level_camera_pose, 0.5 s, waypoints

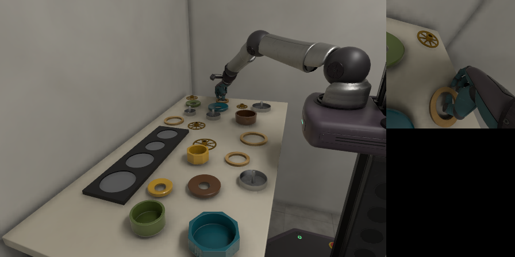R 140 491 1430, 0 100 0, -35 0 94, 12, tips 18 28 106, 17 66 108, 6 44 74, -10 40 66, -21 39 59. Base. Camera 490, -2 42 91, 100 5 0
R535623607500600500465500594012t500500500i500500500m500500500r500500500l500500500 B500500500

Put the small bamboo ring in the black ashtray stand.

R535623607500600500465500594004t500505500i501495500r500500501
